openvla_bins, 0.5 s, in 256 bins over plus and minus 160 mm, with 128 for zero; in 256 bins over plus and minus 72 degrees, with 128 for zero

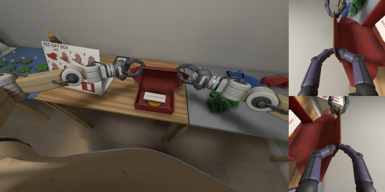R 170 -125 487, -74 -43 51, 4 -78 -62, 0, tips 0 -5 144, 0 9 146. L -10 -151 504, 91 -22 36, -6 78 62, 0, tips 0 6 145, 0 -8 146. Base. Head 10 55. Camera 1372, 0 -57 -82

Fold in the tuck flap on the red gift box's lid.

129 140 151 176 156 95 0 128 127 129 128 130 129 129 140 151 187 114 151 0 128 129 128 128 126 129 128 128 128 128 128
